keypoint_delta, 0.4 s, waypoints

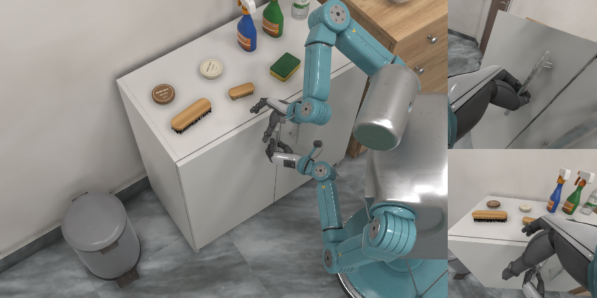R 57 1375 930, -54 83 -15, -27 0 96, 96, tips 16 -9 124, 21 102 125, 4 103 125. L 112 1607 1009, -27 33 91, 96 0 28, 0, tips 14 -44 123, 22 -51 126, 4 -48 124. Camera 2255, -3 85 52, 100 4 0

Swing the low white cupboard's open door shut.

R500500500t500500500i500500500m500500500 L501501493513500503487499496t500516501i500485501m500487501
